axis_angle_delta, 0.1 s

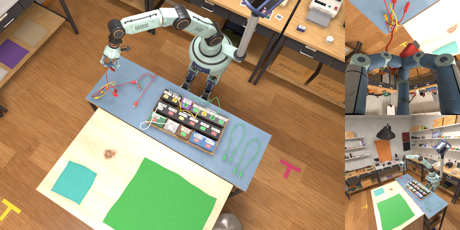R 559 -362 340, 37 -12 -92, 84 47 28, 1, tips 0 -8 133, 6 3 130, -6 7 134. Base. Camera 1095 351 1626, -34 -18 -92, -52 85 2

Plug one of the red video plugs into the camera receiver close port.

position: 0.1 -1.6 5.1; rotation: -0.83 -0.49 -0.28 9.5; gripper: 0.0; thumb: 0.0 1.0 -0.7; index: -0.8 -0.5 -0.6; middle: 1.3 -1.1 -1.2
base: 0.0 0.0 0.0
